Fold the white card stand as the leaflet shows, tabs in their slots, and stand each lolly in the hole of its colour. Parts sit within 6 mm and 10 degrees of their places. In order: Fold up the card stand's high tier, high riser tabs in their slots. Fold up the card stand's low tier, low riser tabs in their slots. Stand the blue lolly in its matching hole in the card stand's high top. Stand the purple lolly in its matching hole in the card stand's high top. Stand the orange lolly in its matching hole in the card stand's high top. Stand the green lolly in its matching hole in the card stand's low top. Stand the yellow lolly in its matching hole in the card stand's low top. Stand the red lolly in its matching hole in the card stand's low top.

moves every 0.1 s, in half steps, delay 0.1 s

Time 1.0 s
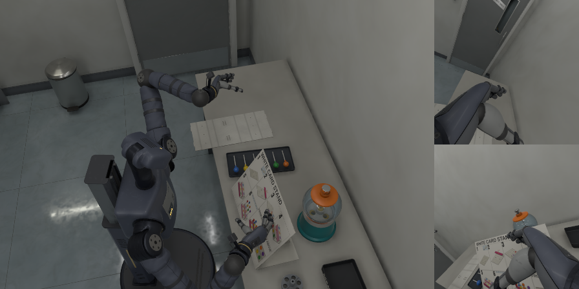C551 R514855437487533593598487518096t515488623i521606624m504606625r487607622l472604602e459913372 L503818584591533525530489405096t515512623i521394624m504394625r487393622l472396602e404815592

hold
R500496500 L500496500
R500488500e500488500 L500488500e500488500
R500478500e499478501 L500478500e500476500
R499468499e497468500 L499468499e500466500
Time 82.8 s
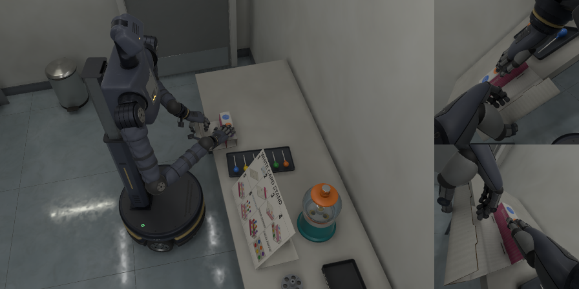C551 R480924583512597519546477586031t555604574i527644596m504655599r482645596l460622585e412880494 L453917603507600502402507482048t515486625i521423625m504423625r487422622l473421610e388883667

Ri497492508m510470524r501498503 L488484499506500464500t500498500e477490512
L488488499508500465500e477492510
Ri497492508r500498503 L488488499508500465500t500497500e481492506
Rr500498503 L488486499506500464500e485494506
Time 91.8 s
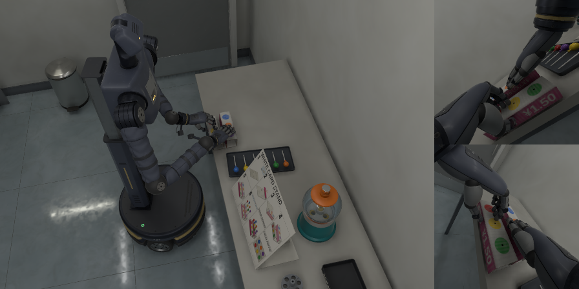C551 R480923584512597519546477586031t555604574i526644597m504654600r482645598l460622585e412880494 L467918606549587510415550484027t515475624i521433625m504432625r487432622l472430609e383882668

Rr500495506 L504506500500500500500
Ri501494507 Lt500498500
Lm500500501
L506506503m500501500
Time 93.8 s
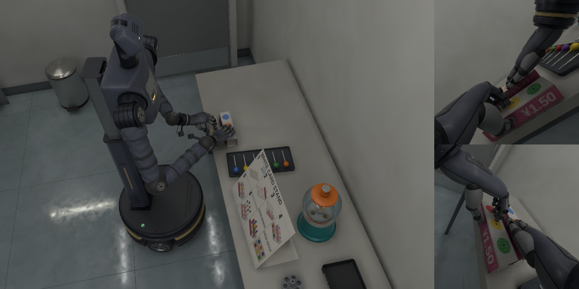C551 R480923584512597519546477586030t555604574i527643597m504654600r482645598l460622585e412880494 L468919606551586510416552484027t515473624i521433625m504430626r487432622l472430609e383882668

Rr500496505
Lm500506499
Rr500496504
Rr500492508 Lm500507499
Rm506471523r500491508 L506508503
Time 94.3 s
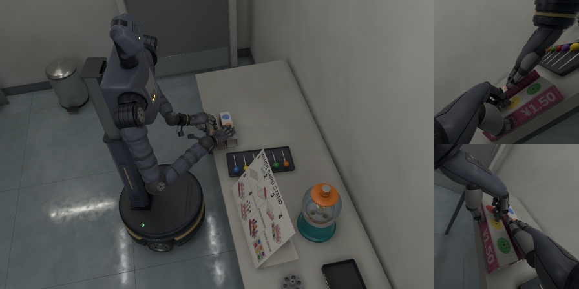C551 R480923584512597519546477586031t555604574i527644597m504655600r482645598l460622585e412880494 L468919606551585510416552484027t515473624i521433625m504430626r487432622l472430609e383882668

Ri501494506r499496503 L506506503m500508499
Rr499497502 L504504502m500508498
Rr500497501 L502504502
Lt501497499
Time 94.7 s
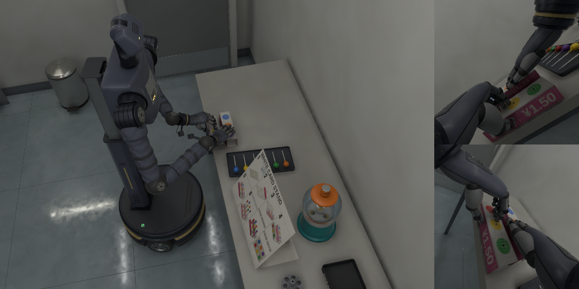C551 R480923584513597519546477586030t555604574i527643598m504654602r482644599l460622585e412880494 L468918606551586510416552484027t515474625i521433625m504433626r487432622l472430609e383882668

Ri500495505r500497501 L502506500
Rr500496503 Lm501505498
Rr499499501
Rr499499501 Lm501504498
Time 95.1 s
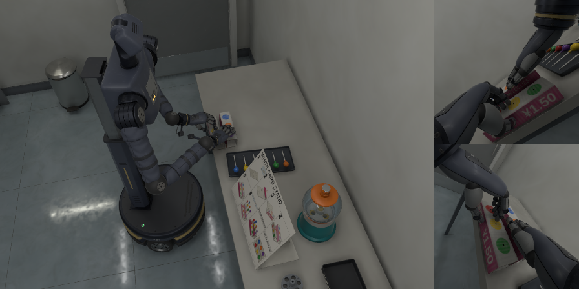C551 R480923584512597519546477586030t555604574i527643597m504654601r482644597l460622585e412880494 L468918606551586510416552484026t515474624i521433625m503434625r487432622l472430609e383882668

L502506500t500496499
Rr500499501
Lt500495499m500503499
hold
Rr500499502 L504508500m500503500
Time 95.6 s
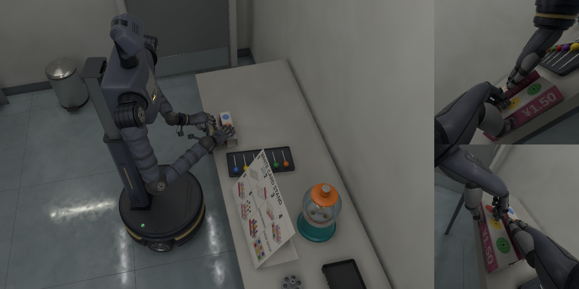C551 R480923584512597519546477586031t555604574i527644596m504655600r482645596l460622585e412880494 L468918606551586510416552484026t515474624i521433625m504434624r487432622l472430609e383882668

Lt500495500
Rr500498503 L506508503
Rr500497504 Lm500503500
Rr501496505 L506510503
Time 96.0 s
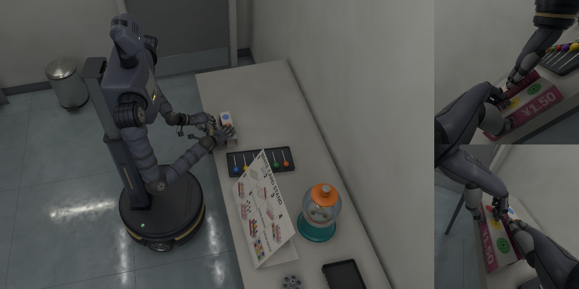C551 R480923584512597519546477586031t555604574i527644596m504655600r482645597l460622585e412880494 L468919606551586510416552484025t515473625i521433625m504433625r487432622l472430609e383882668

Rr501495506 L508512503
Rm507470523
Ri501494507 Lt501497499
Lm501502500
hold
Ri501495506
Ri501495505 L508516501
Ri501496505m507471523 L508522501m500501500
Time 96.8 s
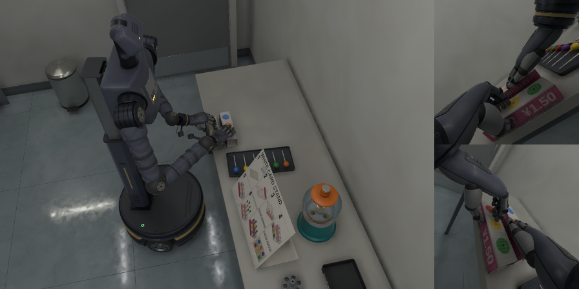C551 R480923584512597519546477586031t555604574i527644597m504654601r482645598l460622585e412880494 L468919606551585510416552484026t515474624i521433625m504433625r487432622l472430609e383882668

L510526503
L512530503t500497500
Ri501495506r501496505 Lm500502502
Ri501494506 L510524503
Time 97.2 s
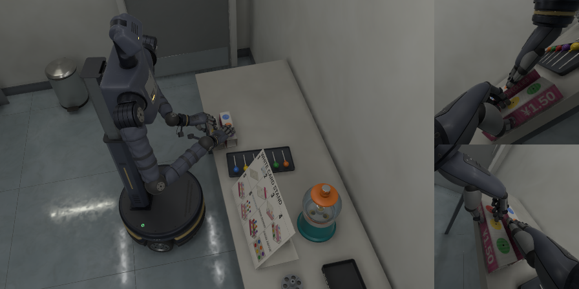C551 R480923584512597519546477586031t555604574i527644597m504655600r482645597l460622585e412880495 L468919606552585510417553484027t515473624i521432625m504432624r487432622l472430609e383882667

Ri501495505 L508510503i500501501
L508494503m500503503
Ri501495504r501495505 L508484503
Ri500494505 L506478503
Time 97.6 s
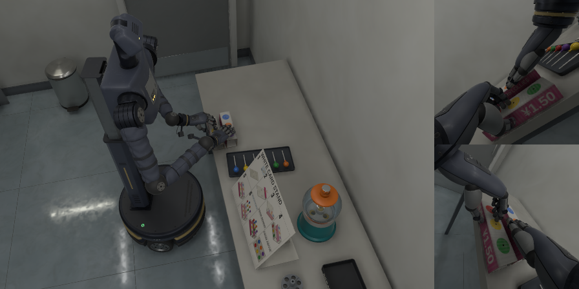C551 R480923584512597519546477586031t555604574i527644596m505655600r483645597l460622585e412880494 L468919606551586511416552484026t515474625i521433626m504434626r487432622l472430609e383882667

Rr500495505 L504484502m500499499
Ri499493506m506471523r500496504 Lt500494499m500498499
Rr500496504 Lm500498499
Ri500494506
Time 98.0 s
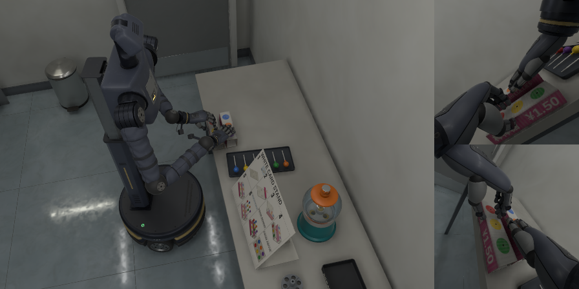C551 R480923584512597519546477586030t555604574i527643596m505655600r483645597l460622585e412880494 L468916606550586510416551484027t515475625i521433626m504434626r487432622l472430609e382882668

R504502502500500500500i499494507 L504502502t501494499
Rr499496505 Lt501493498
R500510500i499499502m503475517r499500500 L504500500500500500500
Ri500503497m502477514r500503497
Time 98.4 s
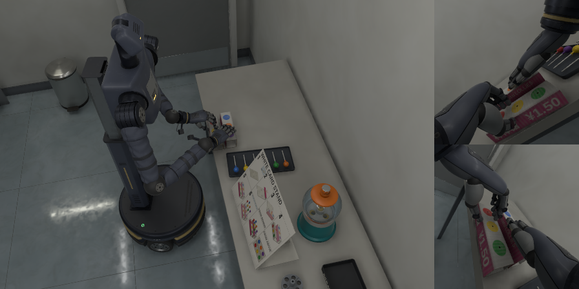C551 R481922584516596524547471584023t555604574i527638601m508645610r483642601l460622585e411880493 L468916606550586510416551484027t515474625i521433626m504433625r487432622l472430609e382882668

Ri500505495m501479514r500503496
R492528497485496510500i500505495m501481513
R487548495476494518500m500483512 L504500498500500498500
R483562494470494521500m500484512
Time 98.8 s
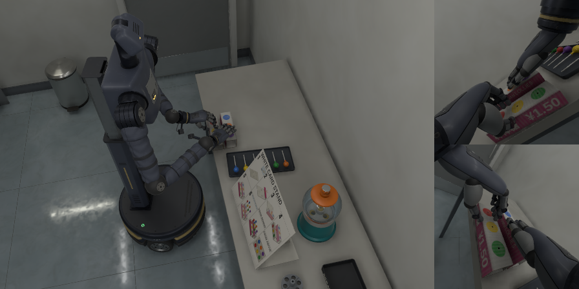C551 R481921584515596522546473585025t555604574i526642598m507645610r482644598l460622585e412880494 L468916606550586510415551484024t515472624i521433626m504433625r487432622l472430609e382882668

R486558497m501484513 L504504498498500498500t500499500
R490548497478496516500m502479519 Lt500504501
Ri501498503r501499502
Rr501499502 L504502502t499505501
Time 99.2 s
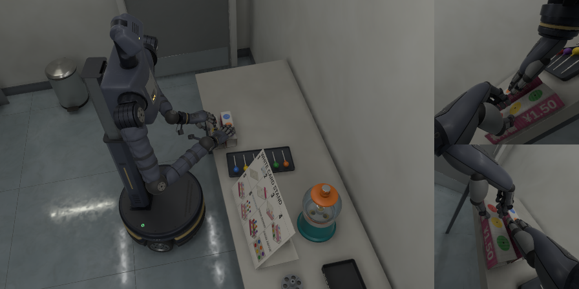C551 R480924583512598519545478586033t555604574i526646593m504657597r482647594l460622585e413880494 L469915605551585510416552484021t516469623i521433626m504433625r487432622l472430609e383882667

R492536499i502496505m502476522r501498503 L501496506t499504501
R492524499i502495506m502475523r501496505 L495482514500502500500t500502501
R492512499i502494507r501496506 L481472526500502498500
R492506499m502474523r501495505 L461474544500502496500
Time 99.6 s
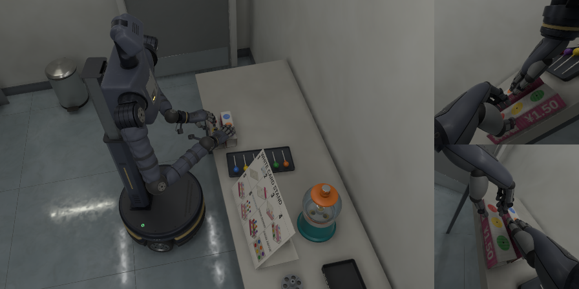C551 R480924583512598519545478587033t555604574i526646593m504657597r482648594l460622585e413880494 L468914606551585510416552484026t515474624i521433626m504433625r487432622l472430609e382881669

R498506500i501496505m502474522r501497504 L448480555501502494500
R512512501r501497503 L448482555501502492500
R528518501r501500500 L457486546503502494500
R538524502i499501498r500501498 L470492535502502496500e491466543
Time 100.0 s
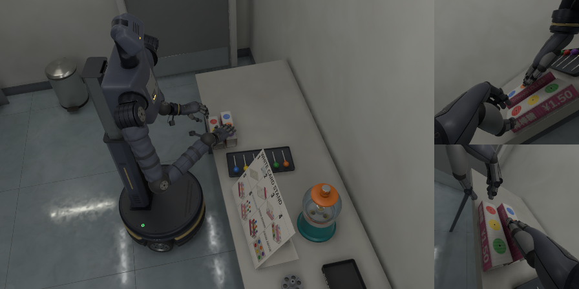C551 R481921584509598515545483588027t555604574i528641600m506651605r483643600l460622585e416879495 L458908617555583509418556486026t515474625i521433626m504433625r487432622l472430609e374873682

R540526504i499501499r499503497 L485496525
R532528501i499501499m498481515 L497500512
R520516500 L502500502500500500500
R504490496i502499501m499482514r500500499
